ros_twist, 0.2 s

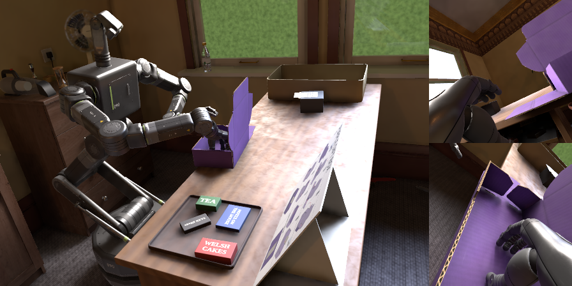R 590 -63 798, 1 0 -100, 14 99 0, 47, tips 15 16 124, 21 78 126, 4 78 125, -12 78 122, -28 80 109. L 416 215 803, 88 1 -48, -47 -16 -87, 89, tips 15 5 124, 21 -98 125, 4 -99 125, -12 -99 121, -28 -98 106. Base. Camera 1155 -1166 1446, -42 80 -43, 90 41 -12

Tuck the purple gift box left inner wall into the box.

right_twist: {linear: {x: 0.000, y: 0.000, z: 0.000}, angular: {x: 0.00, y: 0.00, z: 0.00}}
right_gripper: {position: 0.032}
right_thumb: {thumb_x: 0.000, thumb_y: 0.000, thumb_z: 0.000}
right_index: {index_x: 0.000, index_y: 0.000, index_z: 0.000}
right_middle: {middle_x: 0.000, middle_y: 0.000, middle_z: 0.000}
right_ring: {ring_x: 0.000, ring_y: 0.000, ring_z: 0.000}
right_little: {little_x: 0.000, little_y: 0.000, little_z: 0.000}
left_twist: {linear: {x: 0.007, y: 0.005, z: -0.191}, angular: {x: 0.00, y: 0.00, z: 0.00}}
left_gripper: {position: 0.089}
left_thumb: {thumb_x: 0.000, thumb_y: 0.000, thumb_z: 0.000}
left_index: {index_x: 0.000, index_y: 0.000, index_z: 0.000}
left_middle: {middle_x: 0.000, middle_y: 0.000, middle_z: 0.000}
left_ring: {ring_x: 0.000, ring_y: 0.000, ring_z: 0.000}
left_little: {little_x: 0.000, little_y: 0.000, little_z: 0.000}
cmd_vel: {linear: {x: 0.000, y: 0.000}, angular: {z: 0.00}}
